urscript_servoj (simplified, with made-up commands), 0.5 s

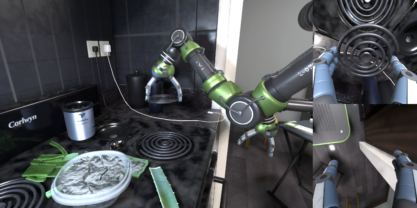R joints -1 -37 128 0 -114 0, 227 -218 761, 29 1 -96, 96 2 29, 126, tips 0 -75 146, 12 74 147, -12 74 147. L joints -27 35 98 -29 -102 -147, 615 12 1045, 0 1 -100, 93 36 0, 118, tips 0 68 146, 12 -67 147, -12 -67 147. Torso joints 606. Camera 347 693 1254, 39 -87 -31, -92 -40 -3
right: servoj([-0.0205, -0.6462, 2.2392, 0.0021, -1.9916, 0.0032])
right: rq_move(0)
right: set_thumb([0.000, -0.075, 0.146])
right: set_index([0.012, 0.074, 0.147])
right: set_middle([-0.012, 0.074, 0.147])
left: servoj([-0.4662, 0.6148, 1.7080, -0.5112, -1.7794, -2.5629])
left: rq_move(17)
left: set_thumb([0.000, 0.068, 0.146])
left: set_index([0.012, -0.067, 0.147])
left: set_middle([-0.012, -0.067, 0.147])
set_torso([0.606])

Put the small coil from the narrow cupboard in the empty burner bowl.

left: servoj([-0.3244, 0.6983, 1.4476, -0.3803, -1.6083, -2.5825])
left: rq_move(47)
left: set_thumb([0.000, 0.052, 0.149])
left: set_index([0.012, -0.051, 0.150])
left: set_middle([-0.012, -0.055, 0.150])
